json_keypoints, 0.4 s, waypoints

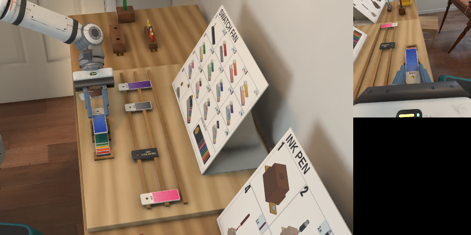R 538 40 72, 22 -74 -64, -96 -28 -1, 35. Camera 861 -1154 1003, -7 79 -61, 100 9 0
{"arm": {"points": [511.3, 128.6, 149.1, 564.0, 47.8, 72.7, 511.3, 32.7, 72.0]}}

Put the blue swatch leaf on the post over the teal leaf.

{"arm": {"points": [512.7, 129.0, 146.8, 560.4, 46.3, 70.6, 516.9, 34.3, 69.9]}}
